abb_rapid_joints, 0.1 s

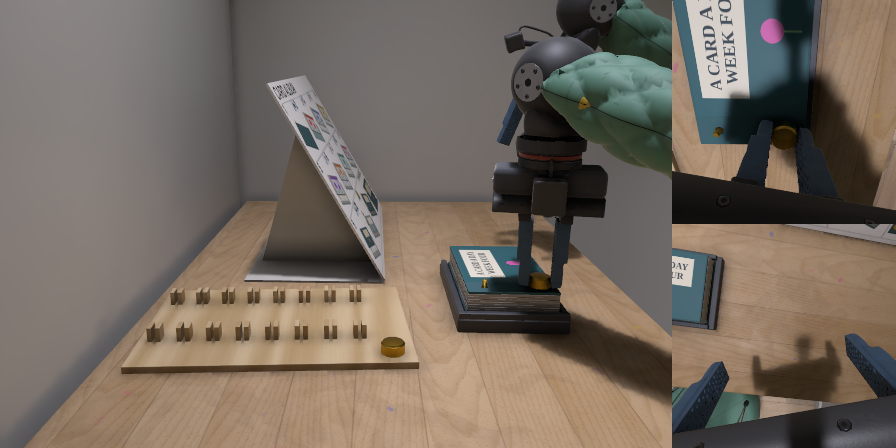R joints -13 10 -1 135 7 -101 166, 505 -282 963, 34 -3 -94, 34 -93 15, 110. L joints 18 19 -51 109 26 -105 133, 549 -6 861, 0 0 -100, -98 21 0, 23. Torso joints 914. Base. Camera 732 635 1092, 6 -96 -26, -100 -6 -1
T_ROB_R: MoveAbsJ [-13.0,10.3,-0.9,134.7,6.6,-101.1,165.8], vmax, fine, tool0;
T_ROB_R: g_MoveTo 109.8;
T_ROB_L: MoveAbsJ [17.8,18.8,-50.5,109.3,26.3,-104.9,133.3], vmax, fine, tool0;
T_ROB_L: g_MoveTo 22.7;
Set_torso [914.2];
Set_base [0.0,0.0,0.0];

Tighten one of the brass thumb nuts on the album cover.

T_ROB_R: MoveAbsJ [-13.0,10.3,-0.9,134.7,6.6,-101.2,165.8], vmax, fine, tool0;
T_ROB_L: MoveAbsJ [22.0,21.7,-55.8,109.4,30.8,-102.6,118.1], vmax, fine, tool0;
T_ROB_L: g_MoveTo 0.3;
